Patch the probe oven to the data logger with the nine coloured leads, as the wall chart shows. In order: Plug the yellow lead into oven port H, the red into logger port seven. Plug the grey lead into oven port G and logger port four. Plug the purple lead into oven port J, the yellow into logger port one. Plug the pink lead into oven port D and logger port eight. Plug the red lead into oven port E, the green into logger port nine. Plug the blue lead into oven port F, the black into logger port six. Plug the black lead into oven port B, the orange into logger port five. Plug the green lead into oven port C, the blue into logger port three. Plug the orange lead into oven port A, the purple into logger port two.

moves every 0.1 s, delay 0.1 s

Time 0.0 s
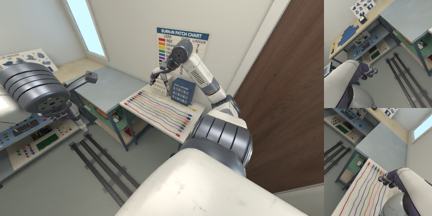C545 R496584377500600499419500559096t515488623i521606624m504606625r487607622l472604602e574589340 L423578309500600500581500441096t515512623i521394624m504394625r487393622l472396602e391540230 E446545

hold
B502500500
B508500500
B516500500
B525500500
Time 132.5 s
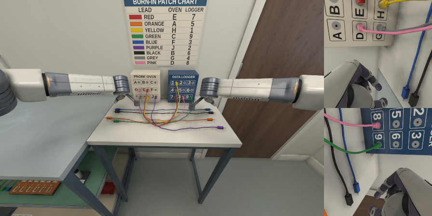C534 R572582380569571515479499598007t515531624i516562625m507544574r490540566l478539560e605528294 L433584389432571517477500403007t515469624i516438625m507456574r490459566l478461560e404524299 E500534

R501514501500520500500 L498511502500480501500
R500509502500514500500 L499506502500485501500
R500504501
R500500500500502499500
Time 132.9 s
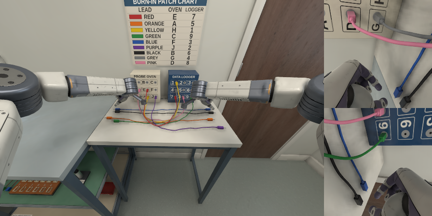C535 R572587380570571498502500600007t515531624i516562625m507544574r490540566l478539560e597530301 L432588389429571500500500400007t515469624i516438625m507456574r490459566l478461560e413528305 E500534

R500499499
R500500500500500500500
R500503501 L500503500
R502509502 L500509501500501500500
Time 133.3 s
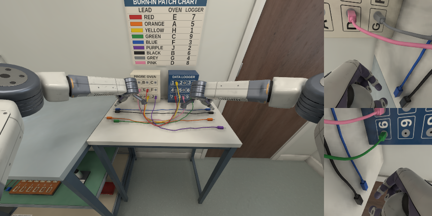C534 R572587380571571498503500600007t515531624i516562625m507544574r490540566l478539560e596530302 L432587389429571500501500400007t515469624i516438625m507456574r490459566l478461560e413528305 E500534

R503515502 L499516501
R503520502 L499520501e495517504
R501520501 L500520501
R500516500 L500516500
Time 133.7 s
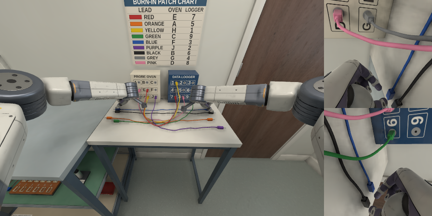C534 R573593381571571498503500600007t515531624i516562625m507544574r490540566l478539560e596533303 L432594389429571500500500400007t515469624i516438625m507456574r490459566l478461560e412531306 E500534

R499510499 L500510500
R500506499 L500505500
hold
hold
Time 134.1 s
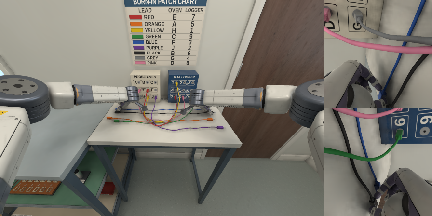C534 R573597381571571498503499600007t515531624i515562625m507544574r490540566l478539560e596535304 L432597390429571500500500400007t515469624i516438625m507456574r490459566l478461560e412535307 E500534

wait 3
Ri500502501
hold
L500501501
hold
Ri499503501
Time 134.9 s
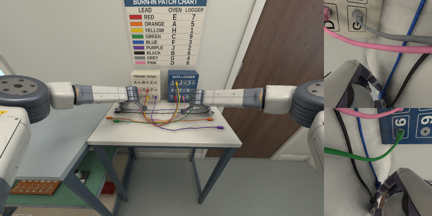C534 R573597381571571498503500600006t515531624i515561625m507544574r490540566l478539560e596536304 L432597390429571500500500400008t515469624i516438625m507456574r490459566l478461560e412535307 E500534

hold
Rt501501500i500500501 Lt500498500i500501500
Rt501504500i501495500 Lt500495500i500503500
Ri501494500
Rt500504500i501493499 Lt500495500i500504500
Rt500499500i501492499 Lt500495500i500504500
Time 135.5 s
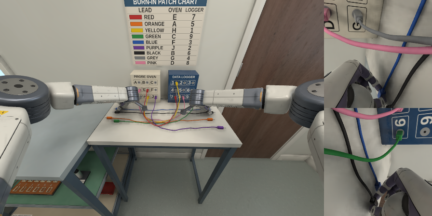C534 R573597381571571498503499600003t515534624i515559626m507544574r490540566l478539560e596535304 L432597390429571500500500400003t515465624i515439625m507456574r490459566l478461560e412535307 E500534

Rt500504499i501492498 Lt500499500i500502500
Rt501511497i502486495m500500497r500500498l501501498 Lt501494498i501507498m500501499l501500499
Rt502518494i504482492r500500497 Lt502487495i502513495m500500497r500500497l501500497
Rm500500497r500500497l501501497 Lt502483493i503517493
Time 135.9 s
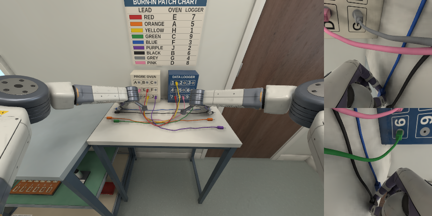C534 R573597381571571498503499600001t515534624i516557626m507544572r490540565l479539558e596535304 L432597390429571500500500400000t515463624i516440626m507456574r490459566l479461559e412535307 E500534

R500497500t501517494i503481493m500500497r500500497 L500495500t502485494i503515494m500500497r500500497l501500497
R499492499i501480492m500500497r500500497l500500498e499492498 L500488499500501500500t501490497i502511497m500500497r500500497l501500497
R500482499499495500500t502515495i501481493m500500497r500500497l500500498 L500479497500506500500t501493498i501507498m500500497
R500474497500487500500t503510497i503487495m500500497r500500497l500500498 L500473493500513500500m500500497r500500497l500500498
